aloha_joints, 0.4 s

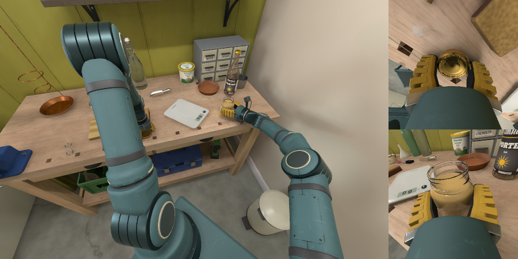R joints -11 90 22 43 59 40 59, 700 283 51, 17 97 -17, 98 -17 0, 63. L joints 28 23 -32 115 2 28 29, 308 541 12, 0 0 -100, 100 -7 0, 55. Torso joints 103. Camera 72 47 616, 52 39 -76, 60 -80 0
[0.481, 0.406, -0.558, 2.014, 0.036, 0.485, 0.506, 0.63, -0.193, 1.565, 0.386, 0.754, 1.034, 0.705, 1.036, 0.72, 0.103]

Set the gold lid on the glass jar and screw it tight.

[0.452, 0.378, -0.578, 2.013, 0.016, 0.515, 0.526, 0.51, -0.192, 1.565, 0.387, 0.755, 1.034, 0.705, 1.035, 0.61, 0.103]
